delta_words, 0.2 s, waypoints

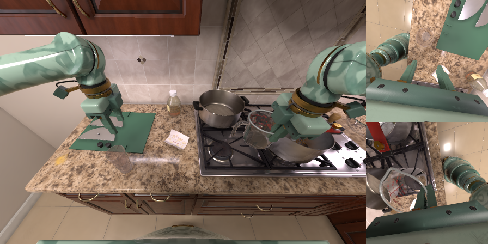R 271 290 229, 0 99 11, 0 11 -99, 4. L -224 297 288, 0 100 0, 2 0 100, 50. Base. Head 0 45. Camera 594, 0 71 71, 100 0 0

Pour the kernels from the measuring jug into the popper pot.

R right 1 up 2 tipaway 1 close 4 L right 1 tipaway 0 B500507500
